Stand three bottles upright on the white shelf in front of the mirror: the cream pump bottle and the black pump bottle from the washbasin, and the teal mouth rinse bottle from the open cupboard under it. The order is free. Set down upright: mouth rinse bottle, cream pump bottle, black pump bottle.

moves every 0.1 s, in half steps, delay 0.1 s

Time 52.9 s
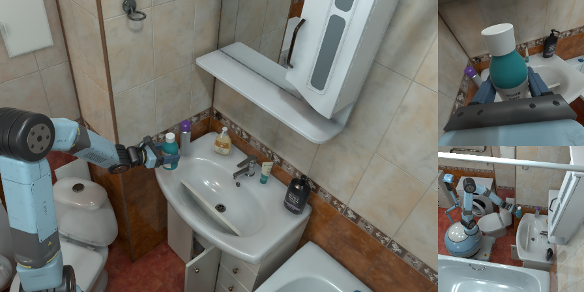C544 R478754509580528553555500416063e394656413

R520396548500482500500
R520396550502482500500
R520394550502484500500
R522396552500484500500
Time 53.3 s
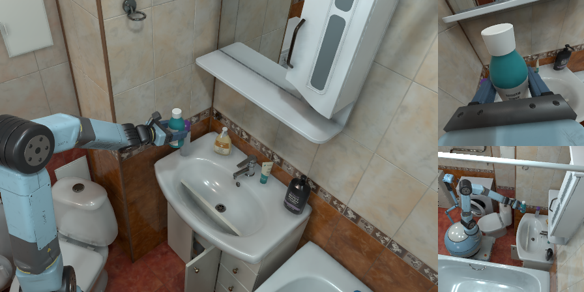C544 R483733519573528562565500424063e398653402

R522398554500482500500
R524402558500482498500
R526402560502484498500
R525406566502484500500e497508534
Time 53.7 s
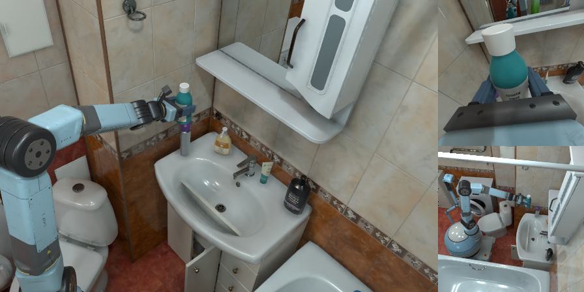C544 R488712531565528571574500432063e400652400

R529412568500484500500
R528416574500484500500
R534420577502484498500
R534428585502484498500
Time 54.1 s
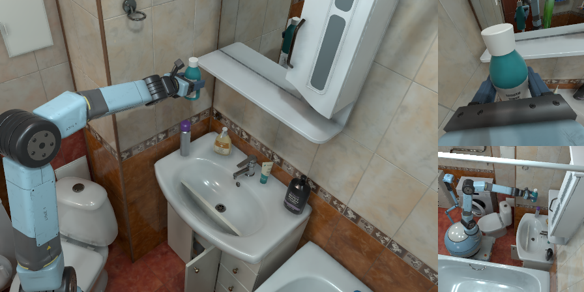C544 R494695546556528578581500441063e400655409

R540436585500486500500
R537450593500488500500
R543464590502492500500e544542586
R544482586502494500500
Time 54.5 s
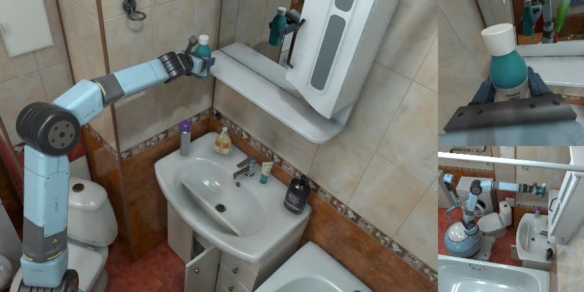C544 R502684565549528583586499449063e406661425

R542492577
R538502575
R539508571
R539510569
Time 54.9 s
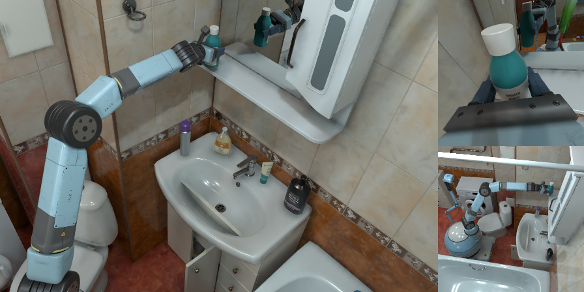C544 R511683582547529584587500451063e414671443

R537508565
R526506550
R518504531
R507496513
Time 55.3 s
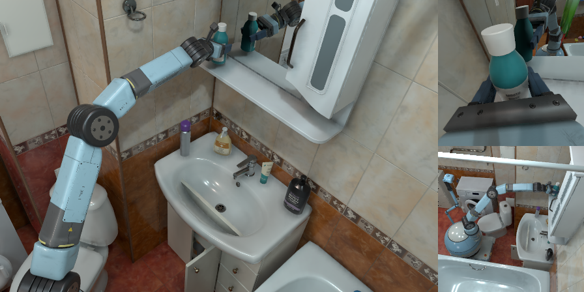C544 R518686594547528584587500451063e421685457

R504498504
R498494500
hold
hold
